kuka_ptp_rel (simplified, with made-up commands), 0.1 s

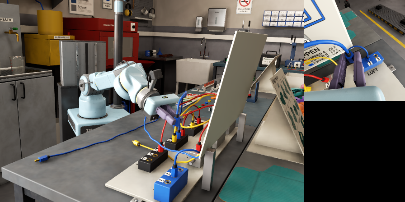R joints -13 72 -71 41 110 53 99, 930 -4 179, 91 25 -34, 27 -96 1, 15. Torso joints 456. Camera 1506 -349 393, -87 43 -24, 43 90 4

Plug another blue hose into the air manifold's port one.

PTP_REL {A1 2.25, A2 2.65, A3 1.05, A4 -5.18, A5 0.48, A6 -3.20, A7 2.09}
GRIP(0.4)
